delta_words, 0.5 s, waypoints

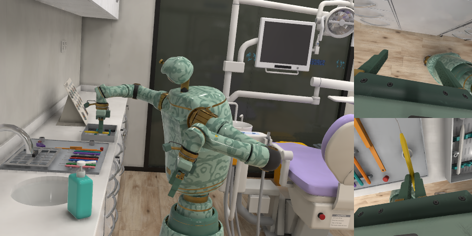R -367 511 2042, 0 100 0, -9 0 100, 9. L 27 519 1332, -34 94 0, 0 0 100, 110. Base. Camera 600, 2 19 98, 100 -9 0

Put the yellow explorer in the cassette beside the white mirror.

R left 3 down 3 away 123 cw 1 close 9 L down 1 near 1 cw 1 B500500500
